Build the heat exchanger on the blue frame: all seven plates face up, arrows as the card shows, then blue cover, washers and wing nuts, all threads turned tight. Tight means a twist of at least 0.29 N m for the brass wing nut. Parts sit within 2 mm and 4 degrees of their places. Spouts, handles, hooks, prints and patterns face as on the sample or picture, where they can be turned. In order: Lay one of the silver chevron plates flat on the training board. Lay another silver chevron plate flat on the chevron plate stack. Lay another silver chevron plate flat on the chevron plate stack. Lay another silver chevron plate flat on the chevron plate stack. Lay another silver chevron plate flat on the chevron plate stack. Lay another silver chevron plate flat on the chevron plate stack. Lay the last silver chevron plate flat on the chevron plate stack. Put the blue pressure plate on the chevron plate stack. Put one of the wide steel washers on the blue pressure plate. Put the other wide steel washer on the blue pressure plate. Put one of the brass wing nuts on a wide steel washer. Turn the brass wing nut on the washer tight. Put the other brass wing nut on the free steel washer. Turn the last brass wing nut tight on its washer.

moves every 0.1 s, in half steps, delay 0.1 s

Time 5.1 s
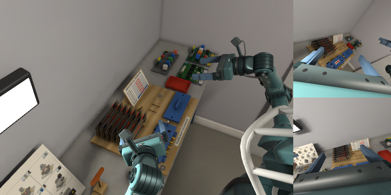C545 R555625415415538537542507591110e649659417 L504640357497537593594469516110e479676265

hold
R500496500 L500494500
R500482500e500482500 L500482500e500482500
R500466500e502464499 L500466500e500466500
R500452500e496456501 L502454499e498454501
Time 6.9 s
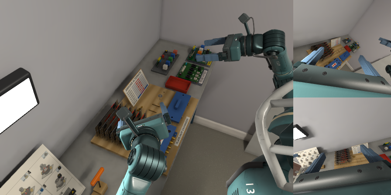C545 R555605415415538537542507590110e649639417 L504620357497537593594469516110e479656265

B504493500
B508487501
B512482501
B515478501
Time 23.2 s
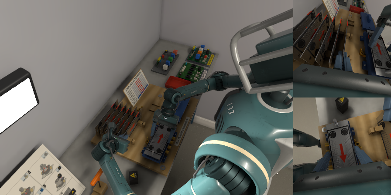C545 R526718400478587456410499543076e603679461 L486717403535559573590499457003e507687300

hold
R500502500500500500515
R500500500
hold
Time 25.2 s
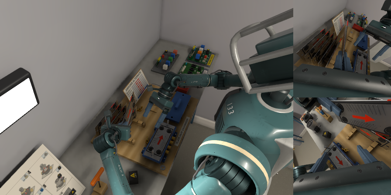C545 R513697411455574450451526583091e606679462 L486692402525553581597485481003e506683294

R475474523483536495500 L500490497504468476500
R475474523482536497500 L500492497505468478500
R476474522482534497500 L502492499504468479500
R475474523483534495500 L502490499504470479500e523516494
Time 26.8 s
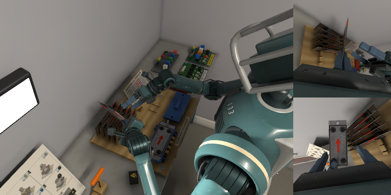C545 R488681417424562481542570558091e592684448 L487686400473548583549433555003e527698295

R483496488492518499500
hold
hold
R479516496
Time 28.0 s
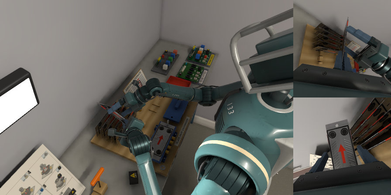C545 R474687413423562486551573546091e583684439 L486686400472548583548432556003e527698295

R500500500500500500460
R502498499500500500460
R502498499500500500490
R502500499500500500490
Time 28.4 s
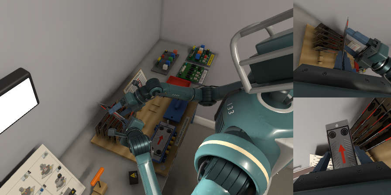C545 R474687413423562486551573546076e583684439 L487686400472548583548432555003e527698295

R500500500500500500490
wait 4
L500498500500500500510
L500500500500500500507
L500500500
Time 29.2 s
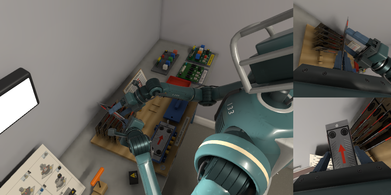C545 R474687413423562486551573545076e583684439 L486685400472548583548432555009e527698295

hold
L509488480
L520468442
R511496501503494500500 L522462428497504503500
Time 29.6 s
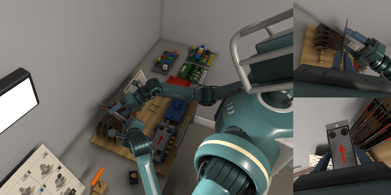C545 R474687413423562486551573546076e583684439 L488684396472548583548432555010e528698294

R528496503510480502500 L510476443491510505500
R540498508514470504500 L492494468486518509500
R546500512515466506500 L477508485483526511500
R547498511517466505500 L468516492480528511500
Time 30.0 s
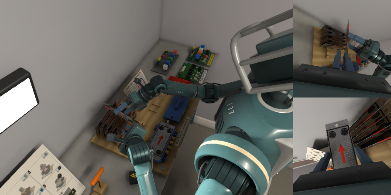C545 R481687414425562479541570558076e587684444 L488680386477553582557439555010e525692282

R549498509518466503500 L466520496479530512500
R549498507518466506500 L466520496480530514500
R547500503518466506500 L468522498481530515500
R544502500517466505500 L473524499487532516500
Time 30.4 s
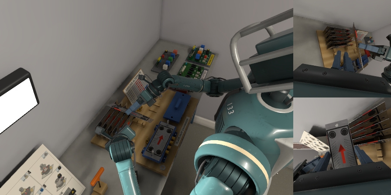C545 R491687416429563468521562576076e595683453 L481684385490563577574453548010e514684281

R542504497518464503500 L479524499494532515500
R539506491518464503500 L483526501500532516500
R538508487517466505500 L487526503504534517500
R536510484517466505500 L490526503507534518500
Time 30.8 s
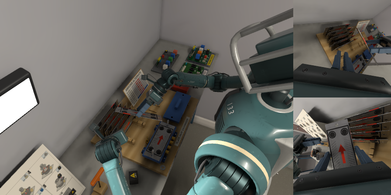C545 R500688414437566459497551586076e601680459 L476689385501565576588464530010e509680282

R535512482517466505500 L490528503507536518500
R533510481517466505500 L490528503507536518500
R533510484517466505500 L491528505507534518500
R535512482518466503500 L493528508507534518500
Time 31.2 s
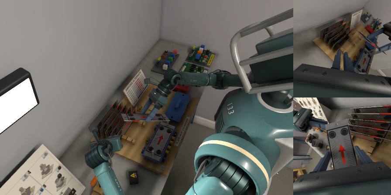C545 R508691410446569453473539588076e604678462 L474695386513562577597475503010e509681284

R535512482519466505500 L496528514507534518500
R535512482518466506500 L497528518507534518500
R531514485517466505500 L499530524507536518500
R530516483517466505500 L500528526507534518500
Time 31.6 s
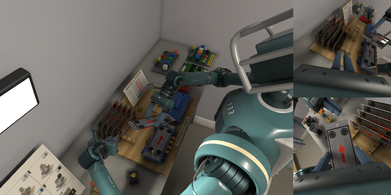C545 R515694406455574450450525583076e605676464 L473702389525560576597488477010e507682290

R527516486517466505500 L502528524507532518500
R524518485518466503500 L501520517506526513500
R523520487518466503500 L502510509
R521524485518464503500
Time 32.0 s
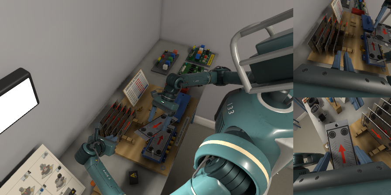C545 R521698403466580451429513569076e604675465 L473707394535560572590499457010e504683298

R518524488517464505500
R517522489517468505500
R515522490517470505500
R512520493513476503500
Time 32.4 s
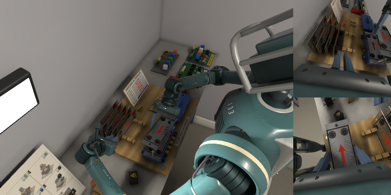C545 R525703400476585454413502550076e601673464 L474707394535560572590499457010e504683299

R505516496
R502512499500498500500
hold
hold
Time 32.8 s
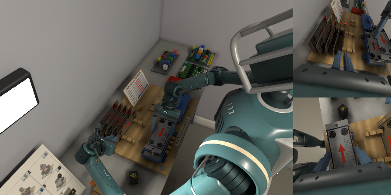C545 R526707400479587455410500543076e600673464 L474707394535560572590499457010e504683299

hold
hold
R500498500
hold
R500496500
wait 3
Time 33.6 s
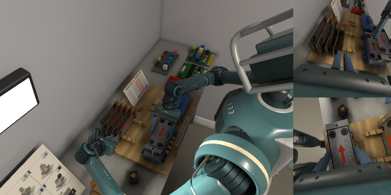C545 R526706400479587456410500543076e600673464 L474707394535560572590499457010e504683299

R499506498503500500500 L503506507
R499512498 L507514518
R500518500503500500500 L512526531498500501500e509516526
R501522502 L518534542
R502524499 L522538544
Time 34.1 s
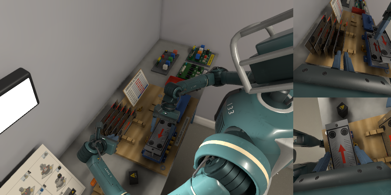C545 R526709399479588457410499543076e600674463 L475710397535561572590500457010e505685302

R500522500 L519532539
R500512500 L511520527
L503508510
L501502502
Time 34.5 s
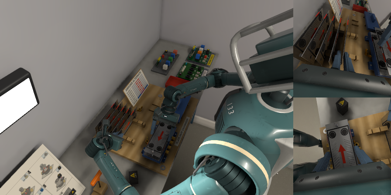C545 R526713399479588457410499543076e601676463 L479717406535561571590500457010e507687308

hold
L500500500500500500490
hold
hold
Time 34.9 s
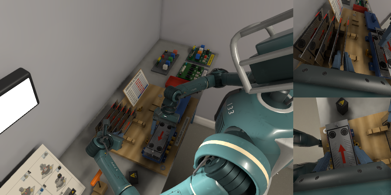C545 R526713399479588457410499543076e601676463 L479717406534561571590500457008e507688308

hold
hold
hold
R500512500
R500524500498500501500
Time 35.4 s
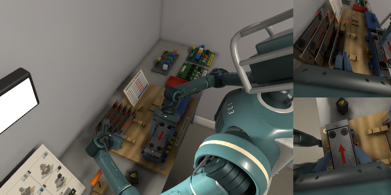C545 R526713399479588457410499543076e601676463 L479717406535561571590500457003e507688308

R500528500
R500522500
R500512500
R500502500500500500515
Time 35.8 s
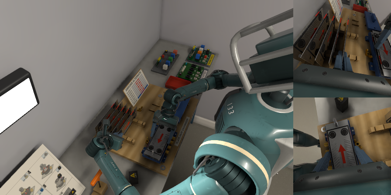C545 R526719399478587457410499543076e602677462 L479717406535561571590499457003e507688308

hold
hold
hold
R500494500 L500496500
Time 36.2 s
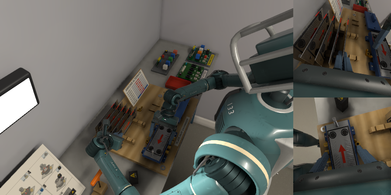C545 R526719399478587457410499543091e602678462 L479717406535561571590500457003e507688308

R500466500e497496503 L500486500
R497438503500500503500 L500468500
R486438511502494512500 L500442500
R475450523506488523500 L502422499503500497500
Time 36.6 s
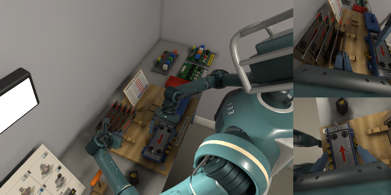C545 R525712400477587457410498543091e601676462 L479714406534562571590499457003e506687308

R468454531507484531500 L503420497501496492500
R465452533506484533500 L506430495497492484500
R464452532508484535500 L508454491494490477500
R461450532508482535500 L511472488493486469500
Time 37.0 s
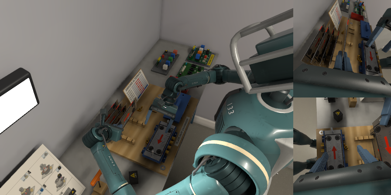C545 R519701406464583457408478533091e602672466 L480698405536560571591494460003e502683306

R457454530506482533500 L513484487494484467500
R453454528508484535500 L514488486492484465500e511510494
R449458526508484535500 L513488487492484465500
R448460524508484535500 L514488489491484466500
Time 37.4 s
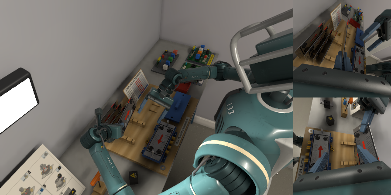C545 R510691412449574457414452519091e603669469 L482694402541556572591470471003e503683305

R444464520506484533500 L513486487491484466500
R443470515506486529500 L511486486492484465500
R464484509504492517500 L511488486492484465500
L513488487492486465500
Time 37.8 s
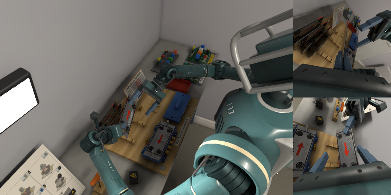C545 R498683417438563453427432507091e601668468 L485691400546550573583446486003e504684302

R500498500500500500500 L511488491494488471500
R502500499 L507492492496490480500
hold
L502498499500498497500
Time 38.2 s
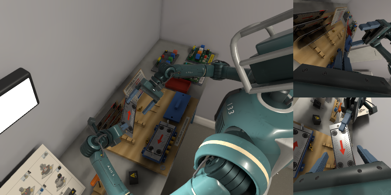C545 R497682417437562453428430505091e600668468 L487689397549544575570429497003e505685299

hold
hold
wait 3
R500502500
hold
